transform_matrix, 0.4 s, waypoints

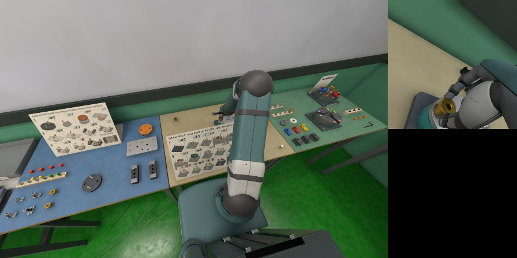R 611 -172 94, 0 0 -100, 94 -33 0, 10, tips 10 30 125, 20 64 126, 6 45 71. Base. Camera 13 157 818, 59 -12 -80, -20 -98 0
matrix: 0.327 0.945 0.002 0.611 0.945 -0.327 0.003 -0.172 0.004 0.001 -1.000 0.094; gripper: 0.010; thumb: 0.010 0.030 0.125; index: 0.020 0.064 0.126; middle: 0.006 0.045 0.071
base: 0.000 0.000 0.000

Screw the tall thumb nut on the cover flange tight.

matrix: 0.328 0.945 0.001 0.611 0.945 -0.328 0.002 -0.172 0.002 0.001 -1.000 0.095; gripper: 0.016; thumb: 0.015 0.024 0.125; index: 0.015 0.070 0.126; middle: 0.006 0.045 0.070
base: 0.000 0.000 0.001
